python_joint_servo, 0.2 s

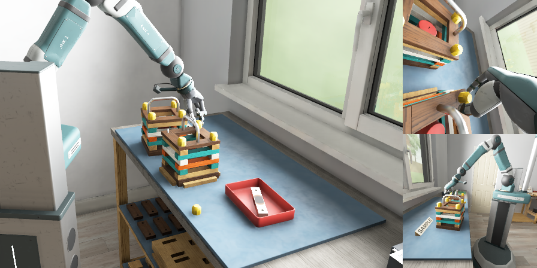R joints 54 26 113 5 -35, 373 -449 175, -25 -25 -94, 89 -45 -12, 19, tips 15 23 125, 16 70 126, 6 43 74. Torso joints 663. Base. Camera -1036 -507 714, 92 3 -38, 4 -100 3
arm.servo_j([0.949, 0.460, 1.975, 0.096, -0.617])
arm.gripper.move(0.019)
arm.move_thumb(0.015, 0.023, 0.125)
arm.move_index(0.016, 0.070, 0.126)
arm.move_middle(0.006, 0.043, 0.074)
torso.move(0.663)
base.move(0.000, 0.000, 0.000)

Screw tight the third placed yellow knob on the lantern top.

arm.servo_j([0.950, 0.460, 1.975, 0.096, -0.616])
arm.gripper.move(0.013)
arm.move_thumb(0.015, 0.029, 0.125)
arm.move_index(0.015, 0.064, 0.126)
